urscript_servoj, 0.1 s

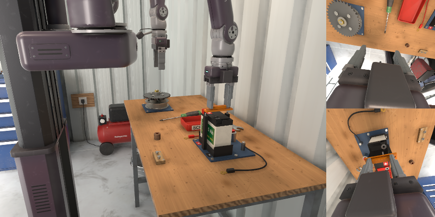R joints -18 35 41 86 0 19 108, 413 -76 176, -1 0 -100, -100 0 1, 51. L joints 22 21 21 132 -2 6 -20, 296 285 261, -1 0 -100, 0 -100 0, 82. Torso joints 886. Base. Camera 63 -733 395, 23 92 -31, 97 -24 -1
servoj([-0.3068, 0.6042, 0.7131, 1.5061, 0.0008, 0.3257, 1.8800]) # right
rq_move(117) # right
servoj([0.3815, 0.3734, 0.3691, 2.2958, -0.0286, 0.1070, -0.3520]) # left
rq_move(34) # left
set_torso([0.886])
set_base([0.000, 0.000, 0.0000])

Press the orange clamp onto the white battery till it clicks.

servoj([-0.3237, 0.6269, 0.7022, 1.4805, 0.0176, 0.3348, 1.8893]) # right
rq_move(143) # right
servoj([0.3814, 0.3723, 0.3688, 2.2971, -0.0250, 0.1068, -0.3555]) # left
set_base([0.000, 0.000, 0.0001])
